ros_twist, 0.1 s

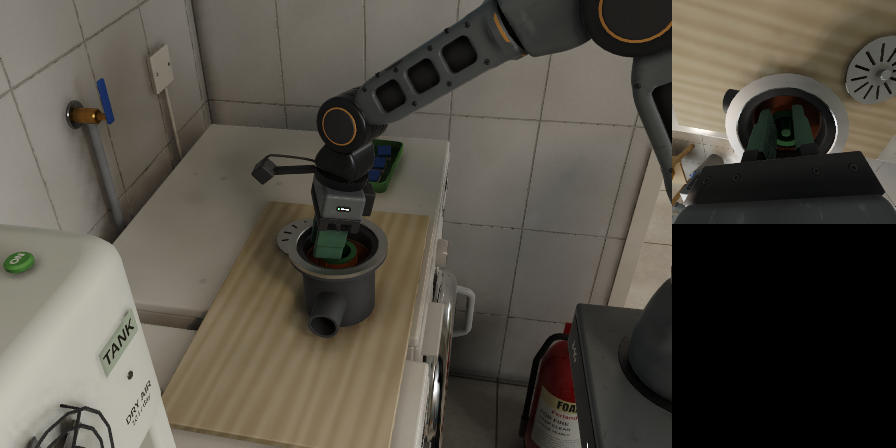R 527 -82 976, 21 8 -97, 33 -95 -1, 23. Base. Camera 359 606 1511, 18 -79 -58, -98 -19 -4

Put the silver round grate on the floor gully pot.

twist: {linear: {x: 0.007, y: -0.008, z: 0.094}, angular: {x: -0.02, y: -0.04, z: 0.00}}
gripper: {position: 0.023}
cmd_vel: {linear: {x: 0.000, y: 0.000}, angular: {z: 0.00}}
